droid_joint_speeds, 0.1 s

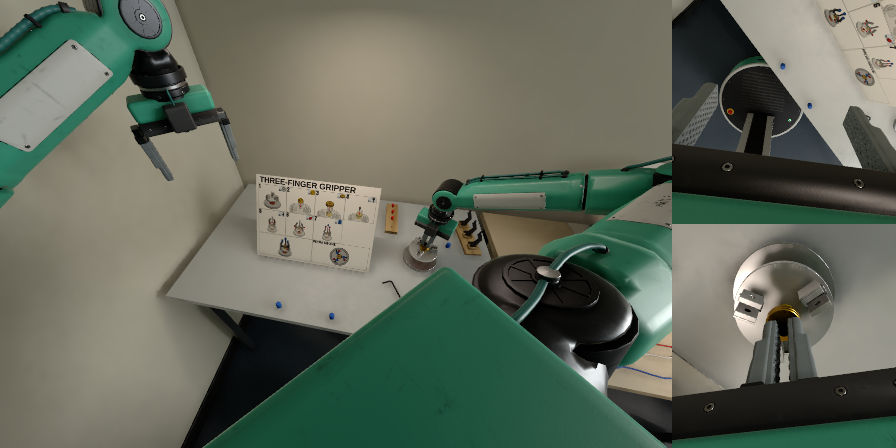R joints 68 100 -98 115 80 -61 -90, 337 -574 98, 0 0 -100, -96 -29 0, 8. L joints 96 5 -66 79 91 -115 75, 579 -50 469, 0 0 -100, 0 -100 0, 110. Torso joints 714. Base. Camera 120 -48 705, 56 -39 -73, -57 -82 0

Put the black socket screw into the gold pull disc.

[0.18, -0.02, -0.17, -0.03, 0.02, -0.04, 2.20, 1.00, -0.01, 0.00, -0.01, 0.01, -0.01, 0.01, 0.00, 0.00, 0.008, 0.000, 0.000, 0.00]
